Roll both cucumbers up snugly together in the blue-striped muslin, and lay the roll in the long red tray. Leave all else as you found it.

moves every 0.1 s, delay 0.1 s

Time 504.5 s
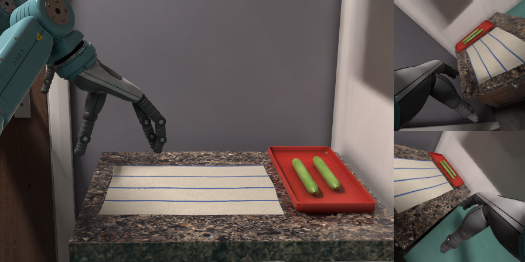C516 R470567475500600500596500529096t515488623i521606624m504606625e422552407 L433564574500600500404500471096t515512623i521394624m504394625e364556607

hold
B505500494
B516499480
B531497462
B543495448
B550494440
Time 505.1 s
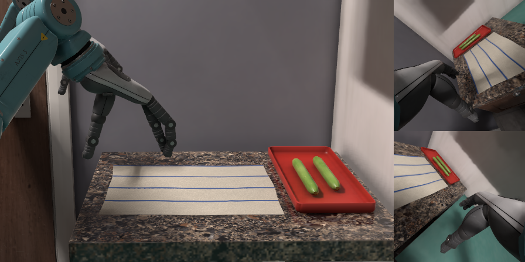C516 R476567468500600500598500521096t515488623i521606624m504606625e423552405 L447564569500600500402500479096t515512623i521394624m504394625e377556608

B549494441
B542494448
B530496462
B515498481
hold
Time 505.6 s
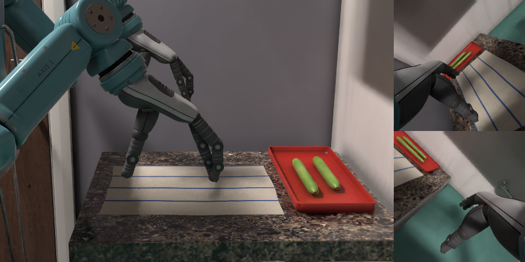C516 R491568448500600500600500503096t515488623i521606624m504606625e427552395 L482565552500600500400500497096t515512623i521394624m504394625e422556603

hold
hold
hold
hold
hold
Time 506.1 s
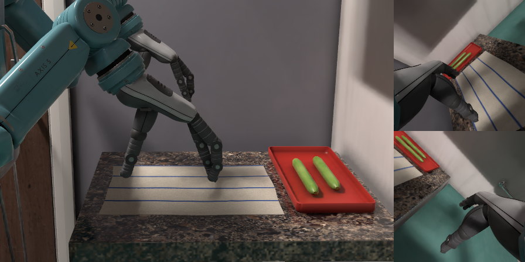C516 R491567448500600500600500503096t515488623i521606624m504606625e427552395 L481564553500600500400500497096t515512623i521394624m504394625e423556603

hold
hold
R501499503500499500500t500501500i500499500m500499500 L510500501t500499500i500501500m500501500
R501497508500498500500t500506501i500494501m500493500 L520500502500500499500t500494501i500506501m500507500
R501495513500497499500t500511501i500489501m500488500 L533500503500499498500t500488501i500511501m500512500
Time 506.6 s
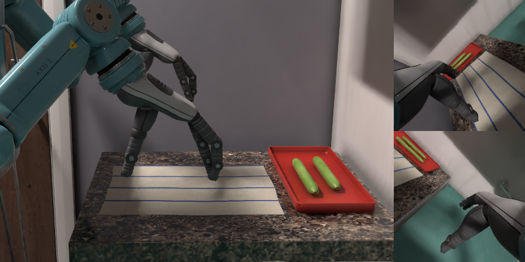C516 R491567449500600500600500504096t515489623i521604625m504606625e427552395 L484564553500600500400500497096t515511623i521396625m504394625e423556603

R501494517500496499500t500515501i500486501m500488500 L543500503500499497500t500485501i500514501m500512500
R502493519500496499500t500513500i500488500m500488500 L549500503500499497500t500487500i500512500m500512500
R502493520500496499500t500512500i500489500m500488500 L551500504500499497500t500488500i500511500m500512500
R502493520501495499500t500513500i500489500m500488500 L552500505500499497500t500487500i500511500m500512500
R502493520501495498500t500512500i500489500m500488500 L552500505500500496500t500488500i500512500m500512500
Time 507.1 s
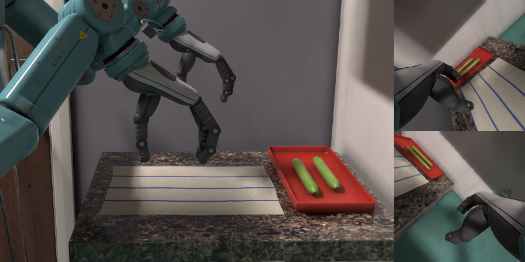C516 R492563458502600500599498510062t515508624i521585626m504586625e433553401 L507564555504600500400504496062t515491624i521415626m504414625e433553598

R502493520500495498500t500503500i500498500m500499500 L552500504500500496500t500497500i500501500m500501500
R502493520500495499500t501513498i500492499m500496499 L552499504500499496500t501487498i500508499m500504499
R502493520500495499500t500501500i500497500m500496500 L552499504500499496500t500499500i500504500m500504500
R502493520501495499500t500502500i500496500m500497500 L552500504501499496500t499498500i500504500
R501493520501496499500t501512498i500490498m500494499 L552500504501499496500t500499500i500502500m500501500
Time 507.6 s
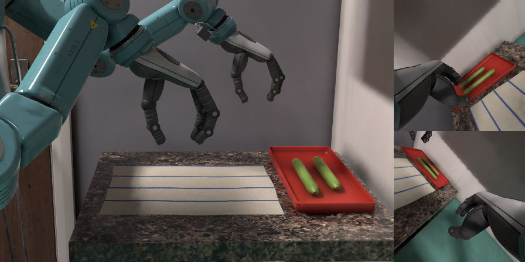C516 R493560468504600501598496519040t516520624i521575625m504577625e439553408 L534564557509600500401509495040t516479624i521426625m504423625e445547590

R502492520500496499500t500501500i500498500m500499500 L552500504500499496500t501486497i500509498m500503499
R502493520500496499500t499497500i500503500m500499500 L550500504500499496500t500501500i500499500m500501500
R502493518500496499500t499492501i500506501 L546500504
R501495513501496499500 L536499502500500497500i500495501
R500497509501497499500 L524499501500500497500
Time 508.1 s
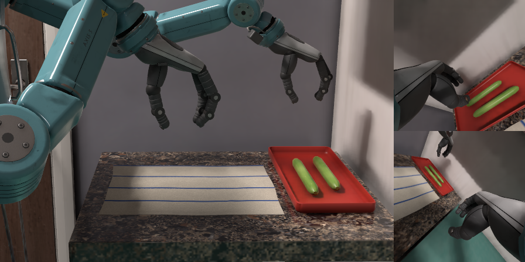C516 R494556478506600501596494526040t515520624i521574625m504574625e445552415 L559564558513599501401513493038t515479624i521426625m504425625e458534577

R500499505 L512500501
R500499502
L501500500
hold
hold
R500502500 L500502500
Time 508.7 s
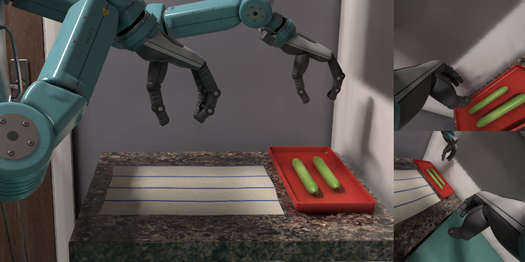C516 R494556480507600502596493528041t515519624i521575625m504574625e446552417 L564564559516599501401516493040t515481624i521426625m504425625e462528573

R500508500e500510502 L500508500e501509499
R500516500e500520505 L500517500e501520499
R501523500e500528505 L501525500e501529498
R501527500e498530504 L501528500e501531497
R500526500e499528504 L500526500e501530498
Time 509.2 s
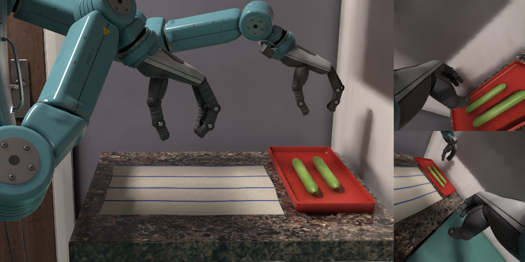C516 R494563480506600502596493528041t515519624i521575625m504574625e445559418 L564572559516599501401516493040t515481624i521426625m504425625e462535572

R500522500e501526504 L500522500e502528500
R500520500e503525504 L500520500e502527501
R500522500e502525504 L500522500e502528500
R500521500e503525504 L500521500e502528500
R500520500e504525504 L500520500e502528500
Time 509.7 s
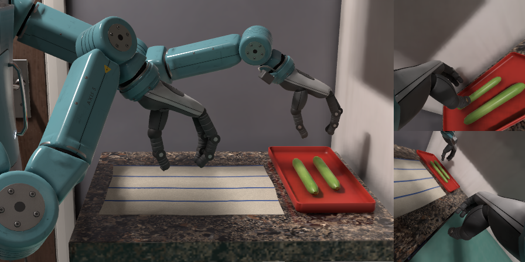C516 R494575480506600502596493528041t515519624i521575625m504574625e445573419 L564584559515599501401515493040t515481624i521426625m504425625e462551572

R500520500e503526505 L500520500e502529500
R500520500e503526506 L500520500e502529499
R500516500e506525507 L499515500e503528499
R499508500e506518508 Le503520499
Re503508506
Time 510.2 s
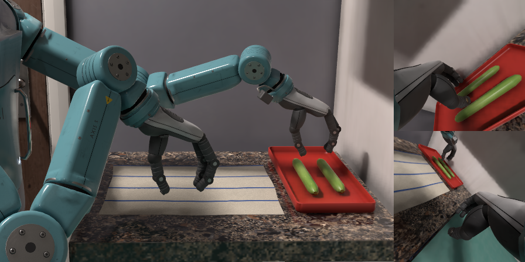C516 R494585480506600502596493528041t515519624i521575625m504574625e447586422 L564593559516599501401516493040t515481624i521426625m504425625e463566572

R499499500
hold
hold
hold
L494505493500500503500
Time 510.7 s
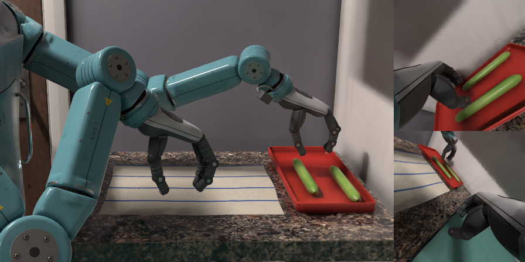C516 R494584480507600502596493528041t515519624i521575625m504574625e448588423 L564593559516599501401516493040t515481624i521426625m504425625e464568572

L488509486500500505500
L486515484500500506500
L489518487500500506500
L493520492
L497518497
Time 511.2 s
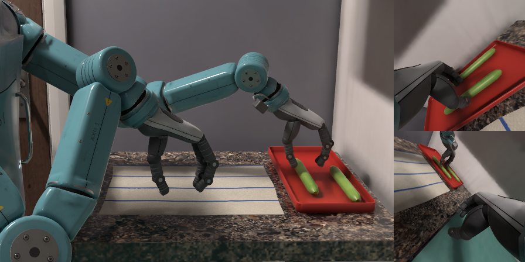C516 R494584480506600502596493528041t515519624i521575625m504574625e448588423 L558599553507600501401507493040t515481624i521426625m504425625e463570569

L499512500
hold
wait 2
L500501500
L500504500
L500506500
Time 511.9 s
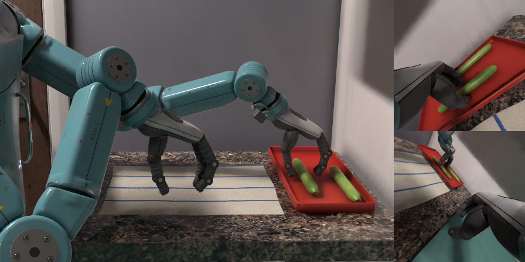C516 R494584480507600502596493528041t515519624i521575625m504574625e448588423 L558603553507600501400507493040t515481624i521426625m504425625e461572569

L500506500
L500506500
L500506500
L500500500
hold
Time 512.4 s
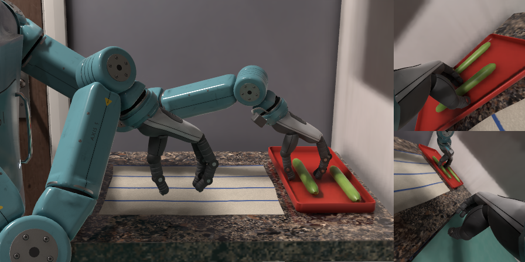C516 R494584480507600502596493528041t515519624i521575625m504574625e448588423 L558605553507600501401507493040t515481624i521426625m504425625e461573569

hold
hold
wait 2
Lt500497500i500504500m500503500
Lt500495500i500505500m500505500
Li500505500m500505500
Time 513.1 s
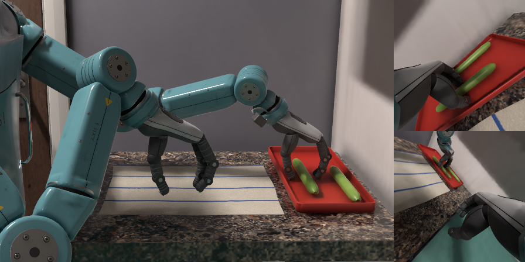C516 R494584480507600502596493528041t515519624i521575625m504574625e448588423 L558605553507600501400507493037t515479624i521428625m504427625e461573569

Lt500496500i500505500m500505500
Lt500497500i500505500m500505500
Lt500497500i500505500m500505500
Lt500497500i500505500m500505500
Lt500496500i500505500m500505500
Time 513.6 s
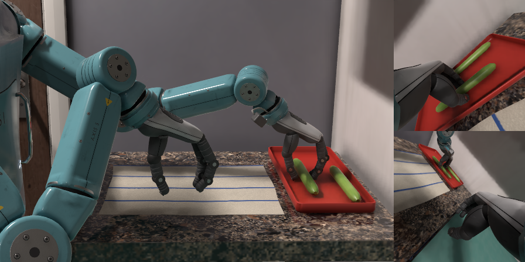C516 R494584480507600502596493528041t515519624i521575625m504574625e448588423 L558605553507600501400507493024t515474624i521436626m504435625e461573569

Lt500496500i500506500m500505500
Lt500501500i500506500m500505500
Lt500496499i500503499m500501499
Lt501490498i500504498m500501499
Lt501484496i500506497m500502498
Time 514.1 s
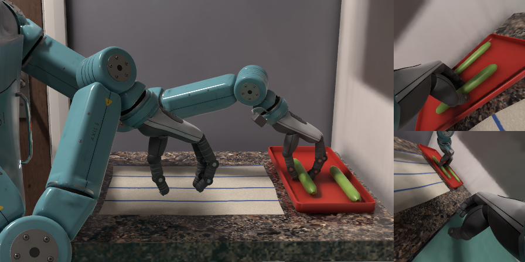C516 R494584480506600502596493528041t515519624i521575625m504574625e448588423 L558605553507600501400507493019t515474624i521440626m504439625e461573569

Lt501486496
L500497500i499509497m500505498
L500488500t501488497i499510497m500506498
L498477500
L489468499e501496512
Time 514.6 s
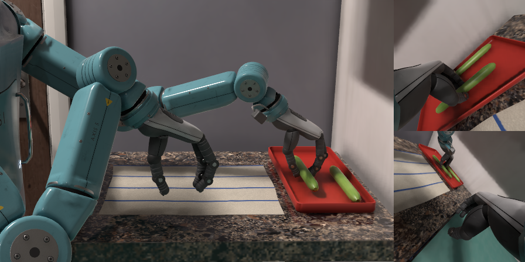C516 R494584480506600502596493528041t515519624i521575625m504574625e448588423 L558602553507600501400507493016t516470624i521440625m504439625e461572569

L478466497e497498523
L465474494e490507526
L454485492e483517521
L448492491499500501500
L445494491
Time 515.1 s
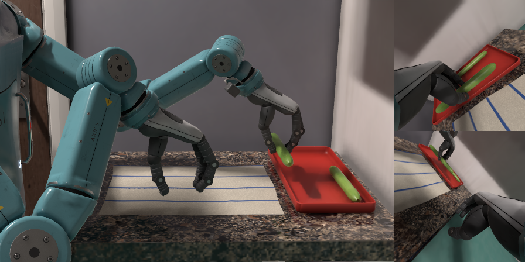C516 R494585480506600502596493528041t515519624i521575625m504574625e447588423 L542589550508600501401508493016t515471624i521440625m504439625e458575578

L444497491500500502500
L444500491500500502500
L444503491
L444505491499501503500
L447507491
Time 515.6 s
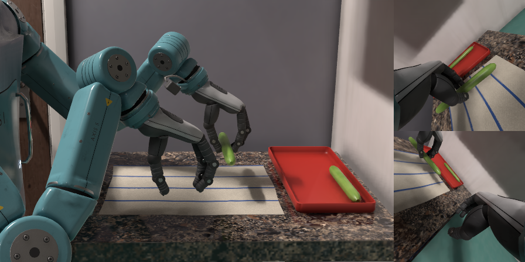C516 R494584480506600502596493528041t515519624i521575625m504574625e448588423 L513589546507600500400507493016t515471624i521440625m504439625e445586583

L454511492500501503500
L464520494
L474529496500500502500
L486531498e475510509
L495527499
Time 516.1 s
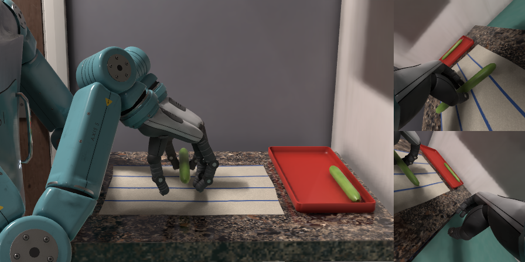C516 R494584480506600502596493528041t515519624i521575625m504574625e448588423 L494598543504600500400504494016t515471624i521440625m504439625e432594586

L499520500
L500513500
L500507500
hold
hold
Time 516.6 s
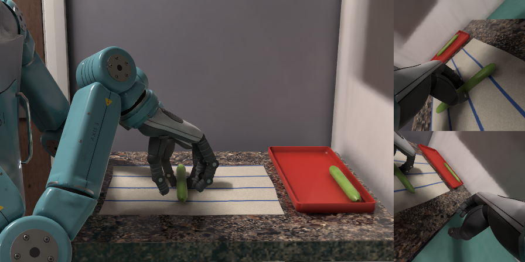C516 R494584480507600502596493528041t515519624i521575625m504574625e448588423 L494606543503600500400503494016t515471624i521440625m504439625e426596588

Li499508498m500504499
Lt500494499i500504499m500502500
Lt500501500i500500499m500500499
Li500499500m500499500
Lt500501500i500498500m500498500
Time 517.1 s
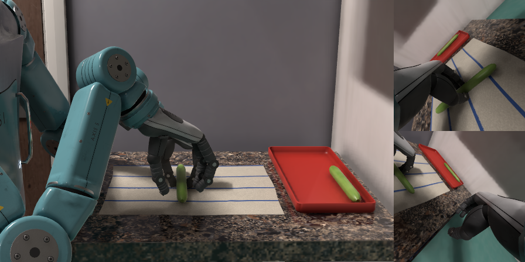C516 R494584480507600502596493528041t515519624i521575625m504574625e448588423 L493606543503600500400503494019t515473624i521439625m504439625e425596588

Lt500501500i500498500m500498500
Lt500503500i500497500m500497500
Lt500506500i500492500m500493500
Lt500505500
Lt500502500
